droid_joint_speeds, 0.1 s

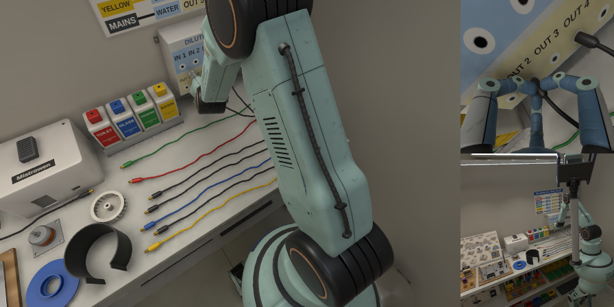R joints 2 36 115 21 -38 142, 640 -80 133, 83 -25 -50, -56 -32 -76, 11, tips 0 -10 128, 14 5 132, -14 7 132. Torso joints 307. Base. Head -32 58. Camera 27 173 695, 45 -28 -85, -53 -85 0

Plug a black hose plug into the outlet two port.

[0.00, 0.00, 0.00, 0.00, 0.00, 0.00, 1.00, 0.000, 0.000, 0.000, 0.000, 0.000, 0.000, 0.000, 0.000, 0.000, 0.000, 0.000, 0.000, 0.00, 0.00, 0.00]
